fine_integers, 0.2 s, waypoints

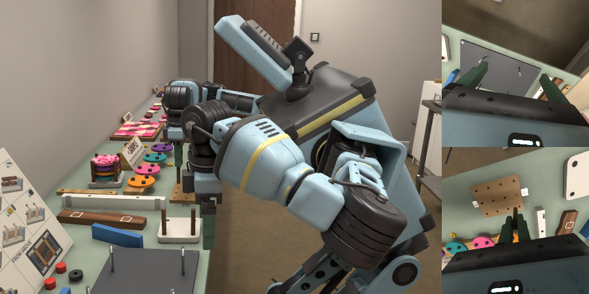R 454 -156 133, 0 0 -100, 14 99 0, 11. L 401 384 202, 0 0 -100, 0 100 0, 110. Base. Camera 448 1102 604, -10 -94 -32, -100 10 2
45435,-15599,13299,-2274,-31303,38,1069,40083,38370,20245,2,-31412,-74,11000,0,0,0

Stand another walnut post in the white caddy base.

46594,-10123,13299,-2259,-31336,-31,0,40073,38379,20234,1,-31412,-59,11000,-18,-11,0
